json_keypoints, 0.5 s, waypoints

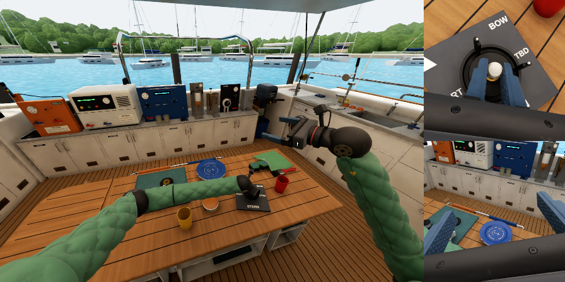R 629 -239 568, 76 63 -16, 65 -72 26, 110. L 737 -256 82, 45 -48 -76, -73 -68 -1, 18. Camera 151 -4 811, 84 0 -54, 0 -100 0
{"right": {"points": [538.1, -314.4, 587.3, 587.2, -192.1, 551.7, 671.4, -285.4, 585.0]}, "left": {"points": [683.2, -198.6, 173.1, 722.9, -268.7, 82.0, 751.1, -242.6, 82.4]}}

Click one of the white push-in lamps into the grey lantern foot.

{"right": {"points": [538.9, -314.8, 586.7, 588.1, -192.6, 551.1, 672.3, -285.9, 584.4]}, "left": {"points": [683.6, -198.9, 166.4, 729.4, -262.2, 74.8, 744.1, -248.5, 74.9]}}
